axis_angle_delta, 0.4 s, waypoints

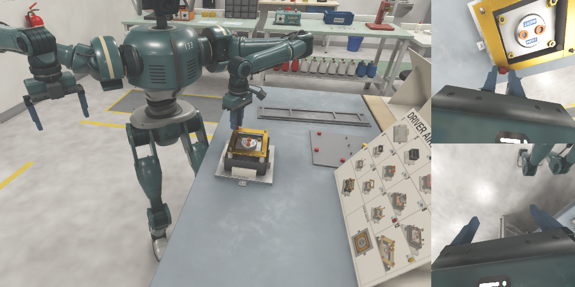R 250 -379 235, 0 0 -100, -18 98 0, 110. L 317 153 113, 1 0 -100, 34 -94 0, 24. Base. Camera 1041 -315 604, -73 39 -56, 46 89 1

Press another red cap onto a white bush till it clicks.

left position: 0.6 3.1 3.6; rotation: 0.00 -0.02 -1.00 4.4; gripper: 2.7
base: 0.0 0.0 0.0
